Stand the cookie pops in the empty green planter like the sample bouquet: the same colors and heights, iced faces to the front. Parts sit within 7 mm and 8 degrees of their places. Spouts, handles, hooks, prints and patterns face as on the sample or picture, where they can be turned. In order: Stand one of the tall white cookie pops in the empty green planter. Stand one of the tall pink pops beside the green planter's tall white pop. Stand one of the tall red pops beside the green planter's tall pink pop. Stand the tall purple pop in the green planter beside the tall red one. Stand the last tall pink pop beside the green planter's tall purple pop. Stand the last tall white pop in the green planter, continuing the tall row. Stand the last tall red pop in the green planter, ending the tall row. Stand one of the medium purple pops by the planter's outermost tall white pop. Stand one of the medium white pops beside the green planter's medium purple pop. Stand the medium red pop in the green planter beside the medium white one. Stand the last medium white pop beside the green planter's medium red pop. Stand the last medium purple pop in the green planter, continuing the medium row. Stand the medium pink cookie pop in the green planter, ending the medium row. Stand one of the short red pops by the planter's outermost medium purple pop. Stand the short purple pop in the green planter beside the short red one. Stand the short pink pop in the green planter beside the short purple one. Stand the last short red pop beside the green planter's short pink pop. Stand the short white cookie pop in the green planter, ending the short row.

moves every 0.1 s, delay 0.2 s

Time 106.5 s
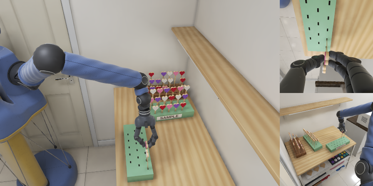C537 R510723426507594467599497511008t500485676i515515678m485515677e410591426

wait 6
Rt500504499i500497499m500497500
R498498500t500499500i500499500m500499500
R498495500t500498500i500502500m500501500
R499491500t500497500i500503500m500503500
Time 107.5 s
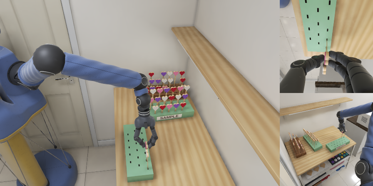C537 R510724426507594467599497512008t500485676i515515678m485515678e410591426

R499481501t500497500i500504500m500504500
R499474503t500495500i500505500m500505500
R499478513500498500500
R500486526500496500500
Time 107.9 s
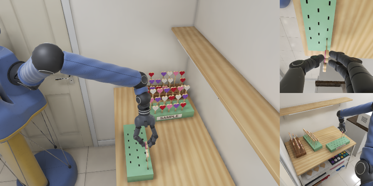C537 R510720426507594467599497512014t500481677i515517678m485518678e409589426

R503492539499495500500e515499515
R504494549499493500500e518499518
R503495553500491501500e518501517
R503494552500490500500
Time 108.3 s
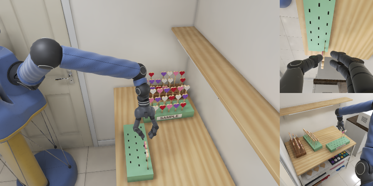C537 R511713437509594467599497517021t500477677i515521678m485521678e409586430

R503494552500489500500
R503495552500488500500
R503496552500487500500
R503496552501486500500
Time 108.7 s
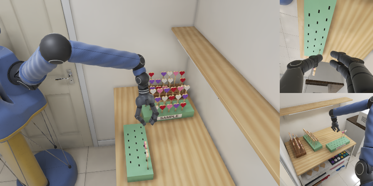C537 R513711460513594468595497531021t500477677i515521678m485521678e415584437

R502496551501485500500e515503518
R502496551500484500500
R502496551500484500500
R502497551500483500500
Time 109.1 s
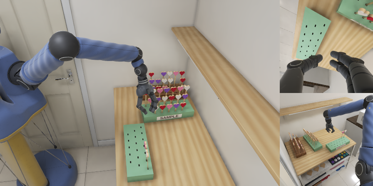C537 R515710484519594471586498551022t500477677i515521678m485521678e421585444

R503497551500482500500
R503497551501482500500e515503520
R503497551501482500500e514502521
R503497551500482500500e515504522
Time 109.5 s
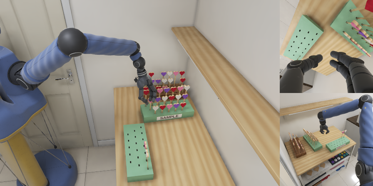C537 R517709507526593476570499571022t500477677i515521678m485521678e427585453

R503497551500483500500e515505523
R503498551501483500500e514505523
R502498551501484500500e514504525
R503498551501485500500e514504527
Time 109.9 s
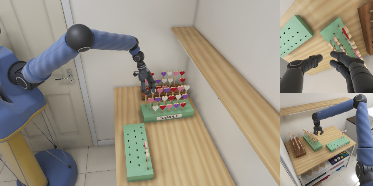C537 R519709527530594482551500586022t500477677i515521678m485521678e433584464

R503499551501486500500e513504530
R503499551501486500500
R503498551500487500500
R504499551501489499500
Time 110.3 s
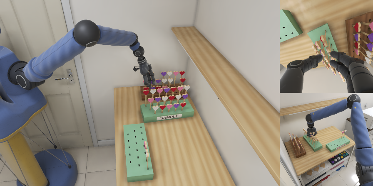C537 R522709554533594490527500596022t500477677i515521678m485521678e437584478

R503500551501490499500
R503500551501491500500e508502541
R503501551501492500500
R503503550501493500500
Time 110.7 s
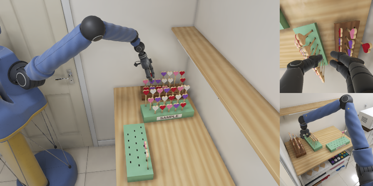C537 R524710577535594496510501600022t500477677i515521678m485521678e441584494

R503504547501494500500
R503505543501494499500e510515534
R501505537501495499500e513521525
R501505530501497500500e511518523
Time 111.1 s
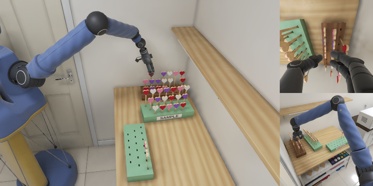C537 R526712599534594499499501600022t500477677i515521678m485521678e443585514

R501506523501498500500e506512522
R500506519501498499500e504510519
R499504512
R498503505
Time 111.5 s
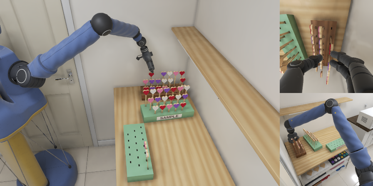C537 R527715613534594501494501600022t500477677i515521678m485521678e446590524

hold
hold
R499498499500500500500
hold
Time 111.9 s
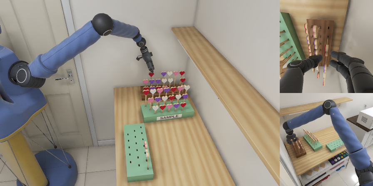C537 R527718617535594502493501600022t500477677i515521678m485521678e446592527

R498499500
R496503500
R495508499501499500500
R496513499
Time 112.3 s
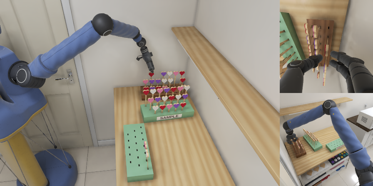C537 R527718617535594502493501600022t500477677i515521678m485521678e447592527

R498515499500500500500t500504500i500496500m500496500
R499512499t500505500i500495500m500495500
R498507500t500505500i500495500m500495500
R498501501t500505500i500495500m500495500
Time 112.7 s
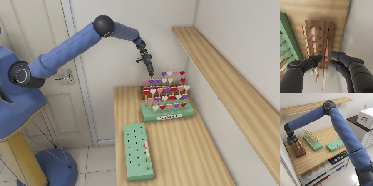C537 R526723617535594503492500600021t500477677i515521678m485521678e448594527

R498498502t500505500i500495500m500495500
Rt500501500i500495500m500495500
Rt500502499i500498499m500498499
Rt500506497i500496498m500496498
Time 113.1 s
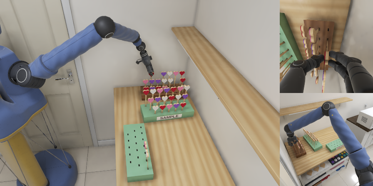C537 R526726618535594502492500600010t500483677i515515679m485515678e449595528

Rt500510496i500495497m500495497
Ri500494497
Rt500509497m500494498
R497497499i500493498
R497496499
hold
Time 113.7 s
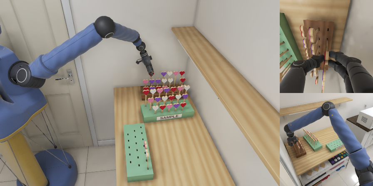C537 R526726618535594503492500600007t500485676i515514678m485515678e449595528

hold
hold
R499494500
R498489500
R498483499
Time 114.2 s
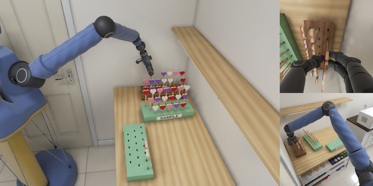C537 R526726618535594503492500600007t500485677i515514678m485515678e449595528

R498479499
R498473500e499497498
R497469500e503502492
R490473498e502501490
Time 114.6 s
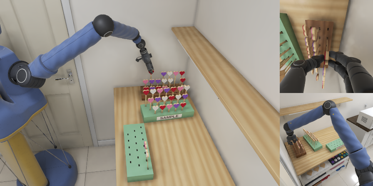C537 R526720618535594503492500600007t500485677i515514678m485515678e447592527

R479482495
R466486492
R456487488500501500500
R452488482500503500500
